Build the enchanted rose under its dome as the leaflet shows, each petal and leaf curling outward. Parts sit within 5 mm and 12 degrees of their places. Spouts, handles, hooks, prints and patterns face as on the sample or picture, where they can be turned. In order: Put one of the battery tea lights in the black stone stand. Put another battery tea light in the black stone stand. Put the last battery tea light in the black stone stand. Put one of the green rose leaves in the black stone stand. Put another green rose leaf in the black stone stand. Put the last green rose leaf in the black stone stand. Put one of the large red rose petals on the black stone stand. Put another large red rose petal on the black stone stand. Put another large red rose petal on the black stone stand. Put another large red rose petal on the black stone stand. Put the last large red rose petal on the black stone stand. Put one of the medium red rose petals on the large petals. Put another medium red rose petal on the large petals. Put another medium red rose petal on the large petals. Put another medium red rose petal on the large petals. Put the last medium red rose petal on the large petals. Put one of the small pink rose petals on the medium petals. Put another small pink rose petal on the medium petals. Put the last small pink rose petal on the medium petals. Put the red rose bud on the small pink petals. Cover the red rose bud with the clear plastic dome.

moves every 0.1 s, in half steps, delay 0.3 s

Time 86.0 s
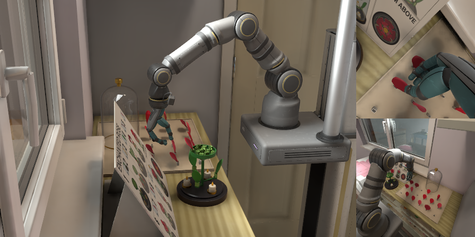C521 R493654588558581507420559490011t513528604i518551605m503551606e552564617

hold
hold
hold
R506508501
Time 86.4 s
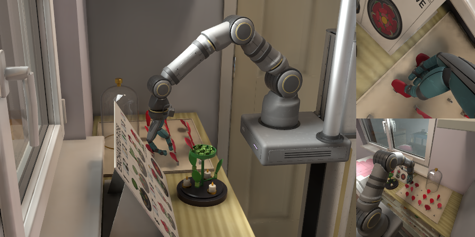C521 R493662588558581508420559489011t513527604i518551605m503551606e549568616

R514516504
R519524504
R519524504
R512518503
hold
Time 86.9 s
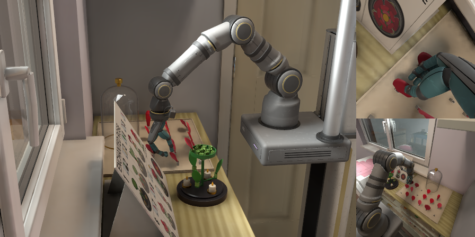C521 R495663588558581508420558489011t513527604i518551605m503551606e549568616

hold
Rt500503500i500498500m500496500
Rt500505500i500495500m500494500
Rt500505500
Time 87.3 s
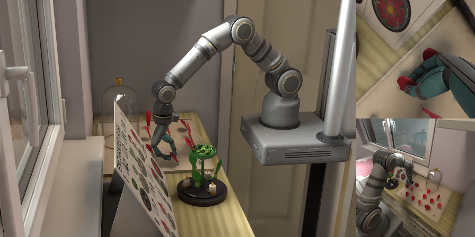C521 R497666589558581508420558489011t513527604i518551605m503551606e549567616

Rt500505500i500495500m500494499
R499498502t500505500i500495500
R499492502t500501499m501499499
R499484502t501506497i500497498m501498498
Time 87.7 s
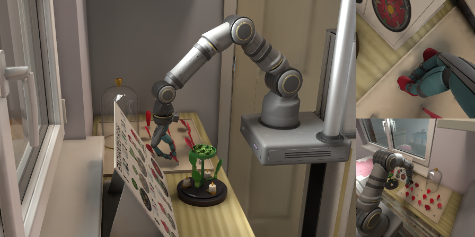C521 R497666589558581508420558489002t513532605i518547605m503546606e549567616

R499470502t501512495i499494497m501496498
R497462501t501516494i499493496m500495498
R497460501t501514495
R497466501
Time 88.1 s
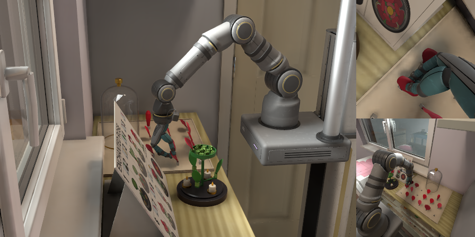C521 R497665589558581508420558489000t513533604i518544605m504544605e549567616

R497478501m501494497
R499488502
hold
hold
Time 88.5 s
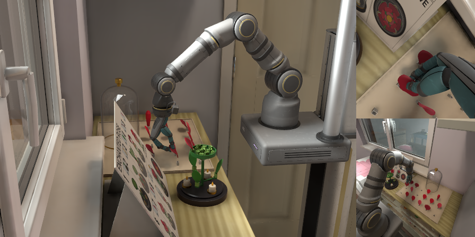C521 R496659589558581508419558489000t513535604i518545605m503544605e551565617

hold
R504488489500492500500
R511474474499484502500
R519450451498468503500
R529430431498454503500
